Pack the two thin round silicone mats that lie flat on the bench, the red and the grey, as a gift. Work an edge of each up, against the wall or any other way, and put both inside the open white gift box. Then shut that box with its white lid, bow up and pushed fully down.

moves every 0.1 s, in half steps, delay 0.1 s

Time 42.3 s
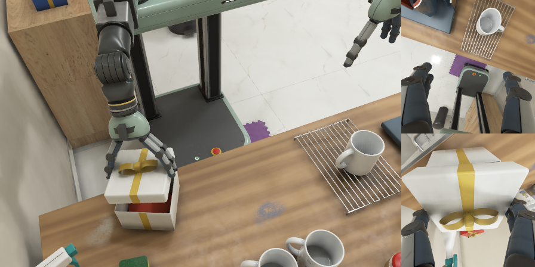C552 R459672357513587452598483496126t500424644i512577645m488575645e450618410 L595635417500600500420500440126t500575645i512426647m488426647e583581437

Rt500514505m500484505
hold
hold
R502516498502500500500
R502532498
R502540498
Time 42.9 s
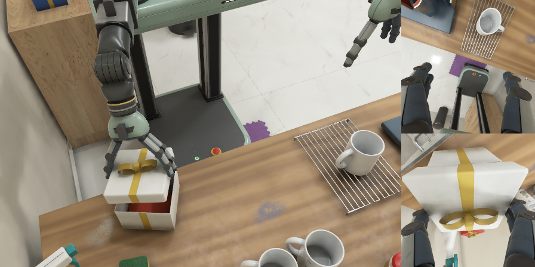C552 R459673357513587453598483496126t500423644i512576645m488575646e450619410 L595635417500600500420500440126t500575645i512426647m488426647e583581437

R502536498502500500500
R502524494
R503512488
R505506482
R505502480
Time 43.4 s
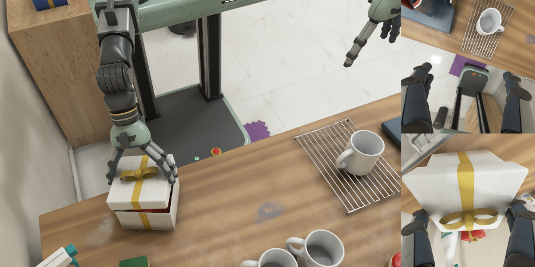C552 R459679356513588454598483496126t500423644i512576645m488575646e450623408 L595635417500600500420500440126t500575645i512426647m488426647e583581437

R511502485502500502500
R515500489
R519500491504500504500
R518502493506500506500
R518506493507500508500
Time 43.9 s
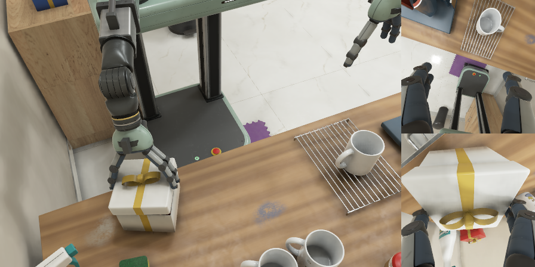C552 R461679353512588455599484496126t500423644i512576645m488575646e453623404 L595635417500600500420500440126t500575645i512426647m488426647e583581437

R518508493509500509500
R517510491511500511500
R517512491511500511500
R517514491511500511500
R514514493511500509500
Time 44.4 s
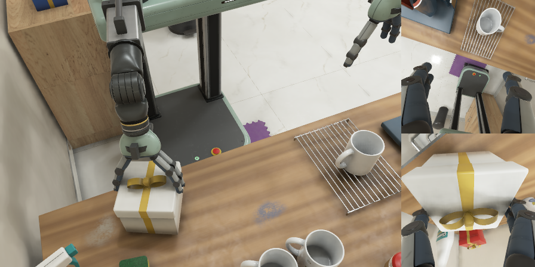C552 R464681351505592462600493495126t500423644i512576645m488575646e458623399 L595635417500600500420500440126t500575645i512426647m488426647e583581437

R508512496
hold
R504504498502500502500
hold
hold
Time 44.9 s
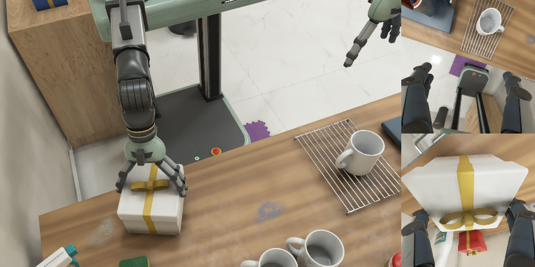C552 R465682351502594466600496494126t500423644i512576645m488575646e461623396 L595635417500600500420500440126t500575645i512426647m488426647e583581437

hold
R504508498
R504514498502500502500
R504522498
R502524498
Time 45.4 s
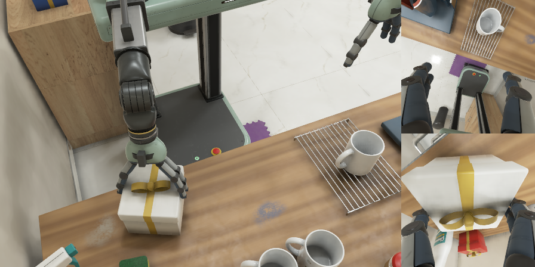C552 R465684351501594466600497494126t500423644i512576645m488575646e461624395 L595635417500600500420500440126t500575645i512426647m488426647e583581437

R502522498
R502516500
hold
R502506500
hold
hold
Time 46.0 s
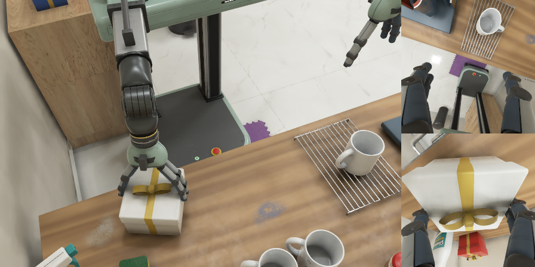C552 R465687351501594466600497494126t500421643i512578644m488577645e461627395 L595635417500600500420500440126t500575645i512426647m488426647e583581437

Rt500508503i500494502m500492503
R502504498t500501500i500500501m500500501
R502502498t500498500i500502499m500502500
Rt500497499i500504498m500503499
R502498500t500490494i500509493m500509494
R502496500t500480485i500523484m500520485
R502482500t500483486i500519487m500518487
R502466498t500491493i500509494m500510492
R502444500t500500499i500499500m500502498
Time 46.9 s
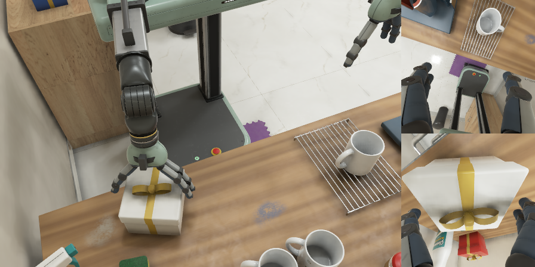C552 R465685351501594466600497494126t500403630i512597632m488595633e461624395 L595635417500600500420500440126t500575645i512426647m488426647e583581437

R502428502t500502502i500498501
R501418510
R501412518t500501501
R499410524
R498414526
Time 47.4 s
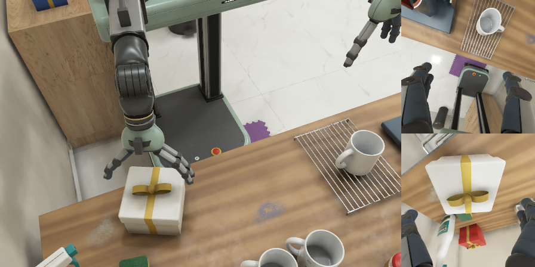C552 R465669353501594466600496494126t500404631i512595633m488594634e461611398 L595635417500600500420500440126t500575645i512426647m488426647e583581437

R499432522
R499454514
R502476508
R502488502
hold
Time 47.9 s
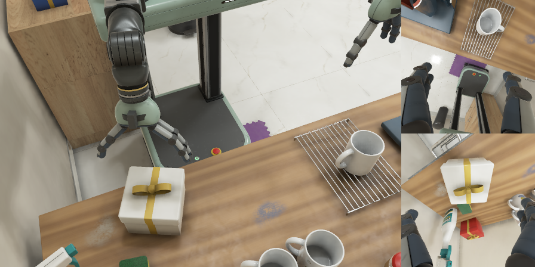C552 R464657357501594466600496494126t500404631i512595633m488594634e460602401 L595635417500600500420500440126t500575645i512426647m488426647e583581437

R502498500
hold
hold
hold
hold
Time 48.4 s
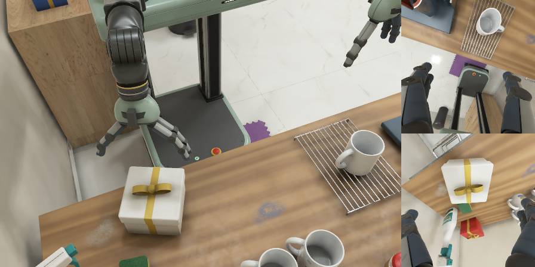C552 R464657357501594466600497494126t500404631i512595633m488594634e460602402 L595635417500600500420500440126t500575645i512426647m488426647e583581437

hold
hold
hold
hold
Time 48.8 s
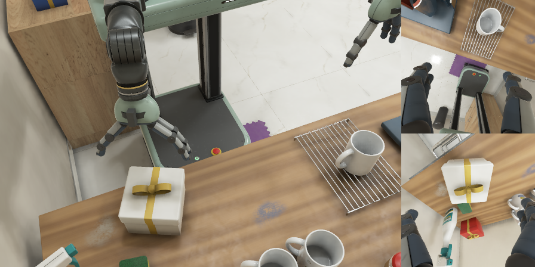C552 R464657357501594466600497494126t500404631i512595633m488594634e460602402 L595635417500600500420500440126t500575645i512426647m488426647e583581437

hold
hold
hold
hold
hold
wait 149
done
